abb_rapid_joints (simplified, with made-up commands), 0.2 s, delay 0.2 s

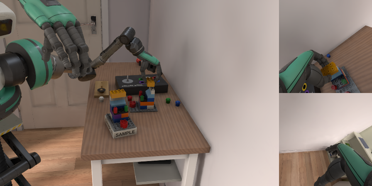R joints 141 16 -76 75 -95 103 -122, 536 -2 385, 0 0 -100, 100 0 0, 96, tips 15 -12 123, 21 106 124, 4 106 125, -13 107 122, -28 104 102. L joints 9 65 44 113 51 -101 34, 444 548 143, 1 0 -100, -78 -63 -1, 26, tips 15 -25 124, 23 -66 126, 7 -66 125, -10 -42 56, -22 -42 51. Torso joints 133. Base. Camera 905 -316 537, -46 78 -43, 85 53 4
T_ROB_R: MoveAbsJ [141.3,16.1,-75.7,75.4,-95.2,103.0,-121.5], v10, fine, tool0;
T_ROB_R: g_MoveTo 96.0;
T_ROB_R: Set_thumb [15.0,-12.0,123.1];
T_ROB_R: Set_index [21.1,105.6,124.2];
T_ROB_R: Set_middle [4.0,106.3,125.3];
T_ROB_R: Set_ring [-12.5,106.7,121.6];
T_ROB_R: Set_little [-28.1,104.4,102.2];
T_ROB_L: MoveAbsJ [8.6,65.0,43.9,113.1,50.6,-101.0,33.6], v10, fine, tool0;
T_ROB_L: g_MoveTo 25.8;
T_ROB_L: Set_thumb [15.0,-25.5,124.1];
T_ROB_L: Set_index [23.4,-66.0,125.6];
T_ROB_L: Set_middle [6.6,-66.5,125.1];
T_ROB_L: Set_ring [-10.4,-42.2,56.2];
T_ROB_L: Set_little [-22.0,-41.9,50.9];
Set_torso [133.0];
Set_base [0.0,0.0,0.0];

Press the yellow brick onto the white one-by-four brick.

T_ROB_L: MoveAbsJ [7.8,64.1,44.1,113.2,49.7,-100.7,33.5], v20, fine, tool0;
T_ROB_L: g_MoveTo 11.2;
T_ROB_L: Set_thumb [18.0,-51.1,115.6];
T_ROB_L: Set_index [21.8,-52.8,121.4];
T_ROB_L: Set_middle [5.9,-53.5,120.1];
T_ROB_L: Set_ring [-10.1,-42.1,56.4];
T_ROB_L: Set_little [-21.6,-41.9,50.7];
